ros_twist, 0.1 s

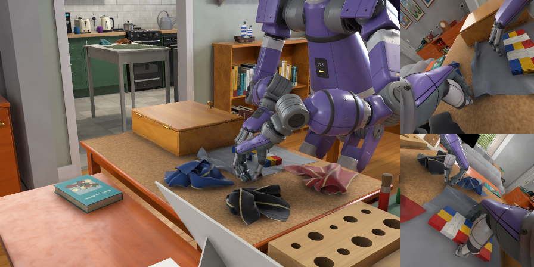R 370 36 803, 0 0 -100, 100 1 0, 74, tips 15 2 124, 21 91 125, 4 92 125, -12 92 122. L 509 168 801, 0 0 -100, -50 87 0, 3, tips 15 -38 124, 21 -56 126, 4 -56 125, -12 -57 121. Base. Camera 1189 924 1239, -54 -79 -30, -83 56 -1

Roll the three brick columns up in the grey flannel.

right_twist: {linear: {x: 0.000, y: 0.000, z: 0.015}, angular: {x: 0.00, y: 0.00, z: 0.00}}
right_gripper: {position: 0.075}
right_thumb: {thumb_x: 0.000, thumb_y: 0.000, thumb_z: 0.000}
right_index: {index_x: 0.000, index_y: 0.000, index_z: 0.000}
right_middle: {middle_x: 0.000, middle_y: 0.000, middle_z: 0.000}
right_ring: {ring_x: 0.000, ring_y: 0.000, ring_z: 0.000}
left_twist: {linear: {x: 0.000, y: 0.000, z: 0.015}, angular: {x: 0.00, y: 0.00, z: 0.13}}
left_gripper: {position: 0.004}
left_thumb: {thumb_x: -0.004, thumb_y: 0.010, thumb_z: 0.001}
left_index: {index_x: 0.000, index_y: -0.018, index_z: -0.001}
left_middle: {middle_x: 0.000, middle_y: -0.013, middle_z: 0.000}
left_ring: {ring_x: 0.000, ring_y: 0.000, ring_z: 0.000}
cmd_vel: {linear: {x: 0.000, y: 0.000}, angular: {z: 0.00}}
